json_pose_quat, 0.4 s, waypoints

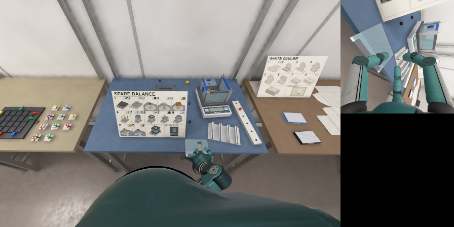R 308 -262 97, 74 -42 -52, 4 -75 66, 35, tips 0 -31 152, 20 12 151, -20 12 152. Base. Camera 100 -22 781, 56 -18 -81, -30 -95 0
{"arm": {"position": [0.308, -0.262, 0.097], "rotation": [0.313, 0.858, 0.160, 0.375], "gripper": 0.035, "thumb": [0.000, -0.031, 0.152], "index": [0.020, 0.012, 0.151], "middle": [-0.020, 0.012, 0.152]}, "base": [0.000, 0.000, 0.000]}

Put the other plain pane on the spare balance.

{"arm": {"position": [0.291, -0.254, 0.076], "rotation": [0.170, 0.858, -0.096, 0.475], "gripper": 0.036, "thumb": [0.000, -0.026, 0.153], "index": [0.023, 0.013, 0.153], "middle": [-0.023, 0.013, 0.153]}}
